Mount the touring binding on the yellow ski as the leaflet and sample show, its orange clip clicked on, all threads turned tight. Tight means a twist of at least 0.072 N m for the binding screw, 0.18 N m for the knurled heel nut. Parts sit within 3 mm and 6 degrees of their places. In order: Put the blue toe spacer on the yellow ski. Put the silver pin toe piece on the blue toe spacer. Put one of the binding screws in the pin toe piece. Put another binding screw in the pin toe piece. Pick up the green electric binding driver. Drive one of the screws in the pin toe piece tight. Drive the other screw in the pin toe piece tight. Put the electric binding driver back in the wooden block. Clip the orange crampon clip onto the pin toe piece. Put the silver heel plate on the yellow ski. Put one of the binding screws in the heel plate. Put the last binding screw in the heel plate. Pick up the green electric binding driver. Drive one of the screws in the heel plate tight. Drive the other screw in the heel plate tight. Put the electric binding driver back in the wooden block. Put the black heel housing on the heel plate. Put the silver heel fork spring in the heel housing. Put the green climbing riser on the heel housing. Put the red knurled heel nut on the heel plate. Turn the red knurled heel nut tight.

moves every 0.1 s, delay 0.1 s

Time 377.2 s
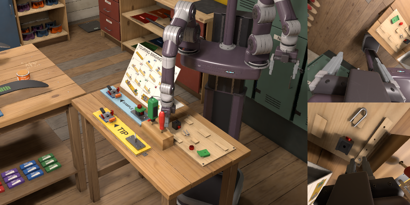C532 R516823699500600501484501401023e522697712 L646726666500600500408500539094e633632724

hold
hold
hold
hold
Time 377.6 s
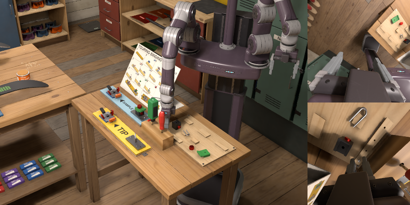C532 R516824699500600500484500401023e522698711 L647726666500600500408500539094e633632723

hold
R499500500
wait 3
R500499501
hold
hold
R501507501
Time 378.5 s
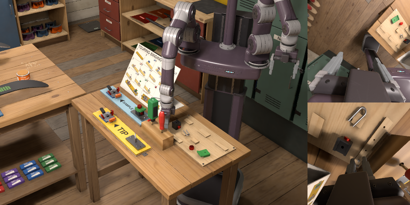C532 R515824699500600500484500401023e522698712 L647726666500600500408500539094e633632723

R501513502
R500510501
R500504501
hold
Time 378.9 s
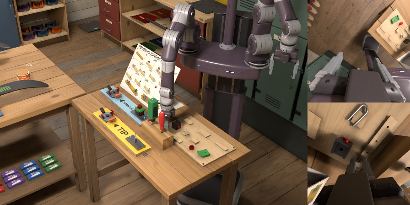C532 R515828699500600500484500401023e521702711 L647726666500600500408500539094e633632723

hold
R500499501500500500477
hold
hold
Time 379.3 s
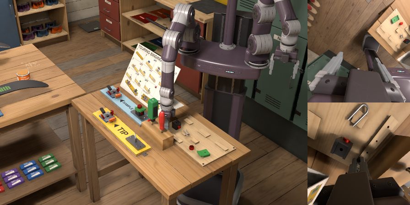C532 R516828699500600500484500401008e521702711 L647726667500600500408500539094e633632723

hold
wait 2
R500483501
R502468501
R512468500500505500500
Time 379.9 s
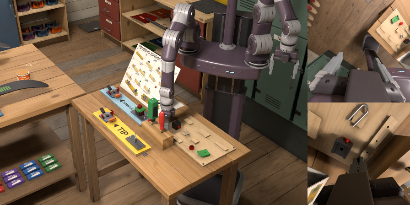C532 R515826699500600500484500401008e522700711 L646726666500600500408500539094e633632723

R524476499500511500500
R537479495501519500500e530482501
R546478489501526499500e537481499 Le499500500
R546477481500529499500e536483498
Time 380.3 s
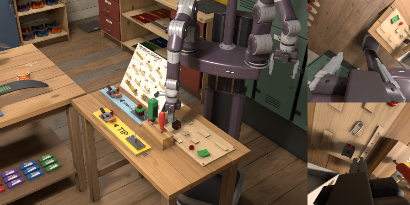C532 R524814698499600500469499405008e530689713 L646726667500600500408500539094e633632723

R540477473500529499500e530485497
R523477463500525499500e518490494
R506479455500520499500e505494490
R490482451500516499500e494499486
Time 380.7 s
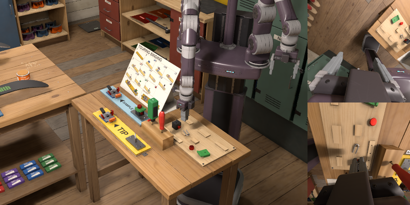C532 R539805687499600500435499424008e542682711 L647726667500600500408500539094e633632723

R478485451500512500500
R470487453499509500500
R464490456499508500500
R459494460499509501500
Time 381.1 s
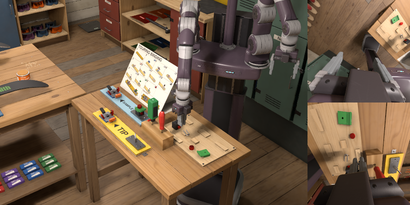C532 R532798666500600501422501438008e538683705 L647726666500600500408500539094e633633724

R455498465499509501500
R451504472499511501500
R448509480499513501500
R448516491499516501500
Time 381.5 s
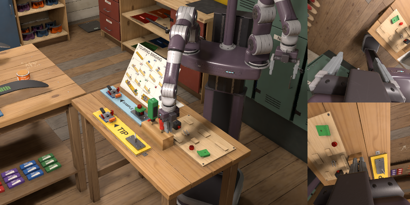C532 R514797651501600501414501449008e527691698 L647726666500600500408500539094e633633724

R449523501499519501500
R452529510500520501500
R457533515500519501500
R468535515499515501500
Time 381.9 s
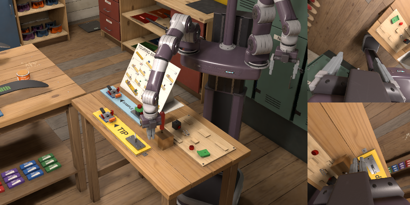C532 R492806650501600501404501473008e515704697 L647726666500600500408500539094e633633724

R479533513499511501500
R489523508
R496512504500502501500
hold
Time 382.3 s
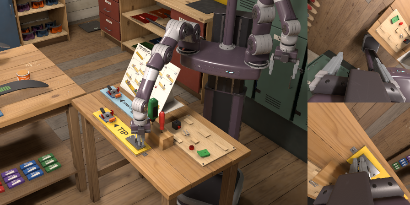C532 R482819655501600500401501489008e509715699 L646726666500600500408500539094e633633724

hold
hold
R501500501
hold
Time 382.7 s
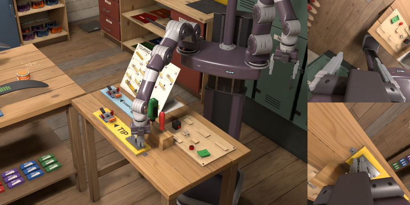C532 R482820655500600500401500490008e509716699 L647726666500600500408500539094e633633724

hold
hold
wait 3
R501498501
hold
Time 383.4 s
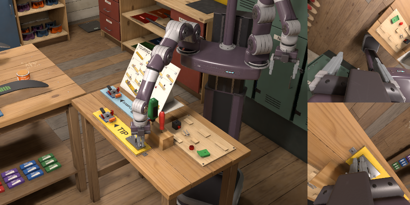C532 R482821655500600500401500490008e509716699 L646726666500600500408500539094e633633724

hold
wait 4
R500500502
R500502504
R500503506
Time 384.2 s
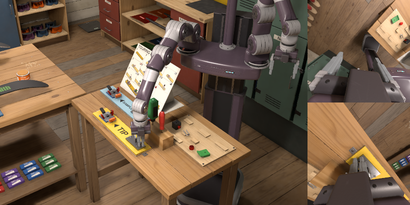C532 R482821655500600500401500490008e509716699 L646726666500600500408500539094e633633724

R500503506
R500503505
R501503503
R501504502
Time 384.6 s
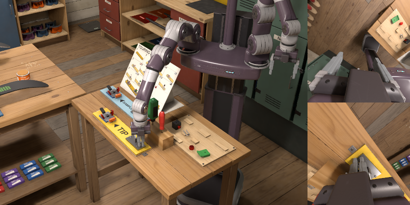C532 R482822657500600500401500490008e508716699 L646726666500600500408500539094e633633724

R500504501
R500504501
R500504500
R500503500
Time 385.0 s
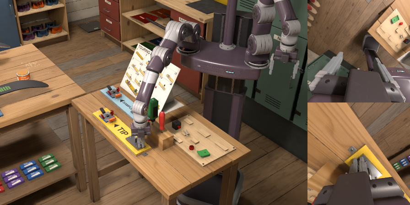C532 R482824657500600500401500490008e508718699 L646726666500600500408500539094e633633724

R500503501
R500503501
hold
hold
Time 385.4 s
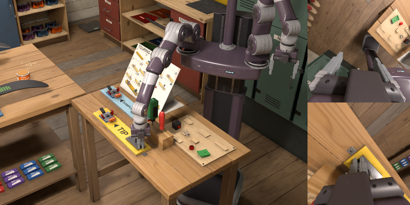C532 R482826657500600500401500490008e508720699 L646726666500600500408500539094e633633724

hold
R501500501500500500510
R501500501500500500506
R501499501
hold
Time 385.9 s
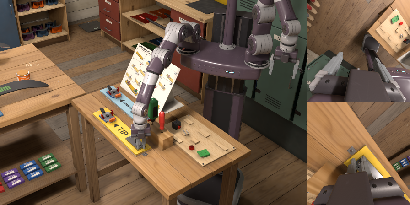C532 R482826657500600500401500489018e508720699 L646726666500600500408500539094e633633724

hold
hold
R500486501
R500473501
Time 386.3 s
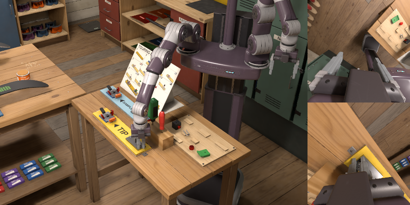C532 R482826657500600500401500490014e508720699 L646726666500600500408500539094e633633724

R500460501
R500454503500498500500
R500449505500496500500
R501448507500495500540
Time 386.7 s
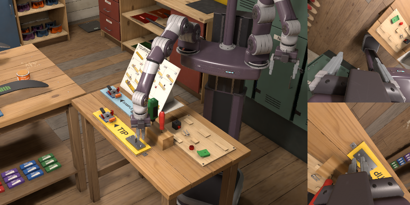C532 R482809657500600499401500488014e509706700 L647726666500600500408500539094e633633724

R503448509501494500540
R505449512501493500535
R510451517501491499500
R514455523501489499500e514460523
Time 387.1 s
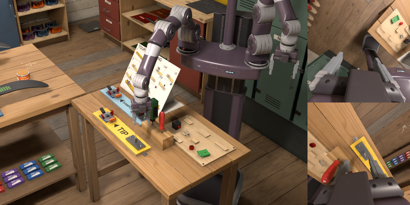C532 R484788661499600499402499478066e512688705 L646726666500600500408500539094e633633724

R518461530500487500500e517463527
R520468536500485500500
R520478542501483499500
R519488545502483499500
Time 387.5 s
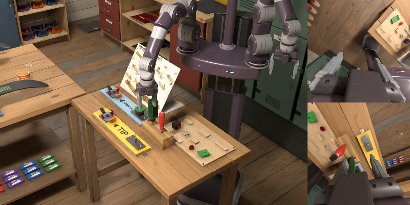C532 R491773674499600499408499460066e518671717 L647726667500600500408500539094e633632724

R515496542501485500500
R511502535501488500500
R507504523501493499500
R503504511501497499500
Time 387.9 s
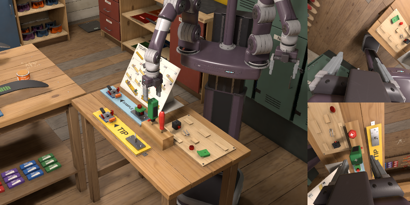C532 R497772690499600499418499443066e523663727 L647726667500600500408500539094e633632723

hold
hold
hold
hold
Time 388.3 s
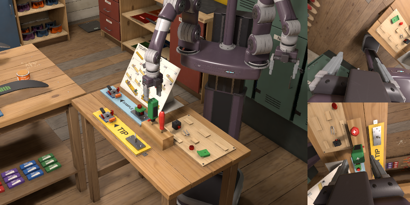C532 R497773691500600500419500442066e523663728 L646726666500600500408500539094e633632724

hold
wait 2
R501509501500499500500
R502520501
R502526501
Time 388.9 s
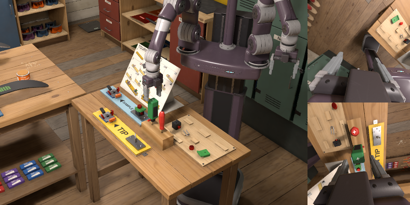C532 R497774691500600500419500441066e523664728 L647726667500600500408500539094e633632724

R501527501
R501528501
R501527501
R500525501
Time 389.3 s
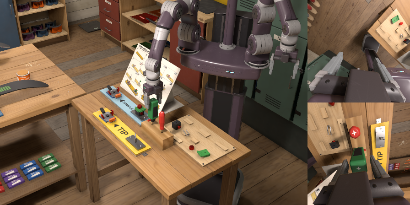C532 R498786691500600501419501441066e520671723 L646726666500600500408500539094e633632724

R500521501
R500513501
R501505501
hold
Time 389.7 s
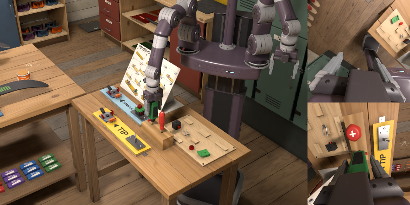C532 R498795691500600500419501441066e517677719 L646726666500600500408500539094e633632724

R501500501
R500500501500500500460
R500499501500500500460
R500499500500500500460
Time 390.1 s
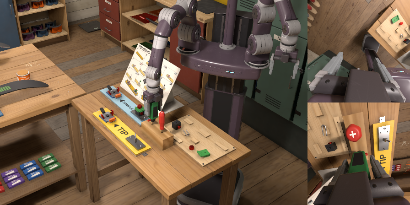C532 R498796691500600500419500441055e517678719 L647726667500600500408500539094e633632724

R501499501500500500490
R501499501500500500490
R501499501500500500490
hold
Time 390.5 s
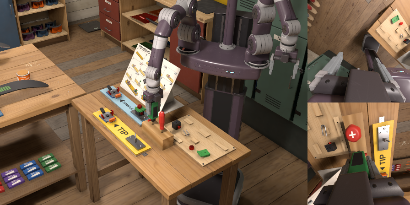C532 R498796691500600500419500441046e517678719 L646726666500600500408500539094e633632724

hold
hold
hold
R500491501
R500481501
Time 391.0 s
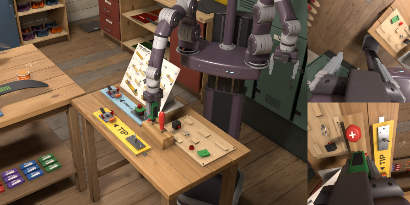C532 R498796691500600500419500441046e517678719 L646726666500600500408500539094e633632724

R501472501
R501466501
R501462501
R499462501
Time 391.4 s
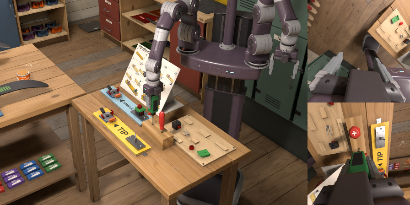C532 R498784691500600500419500441046e520670723 L646726666500600500408500539094e633632724

R490467496
R479475491
R465484484
R454493479
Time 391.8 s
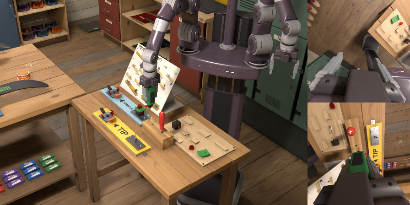C532 R492772689500600500419501441046e521664727 L647726667500600500408500539094e633632724

R451507477
R455521479499500501500
R465529485
R476529490
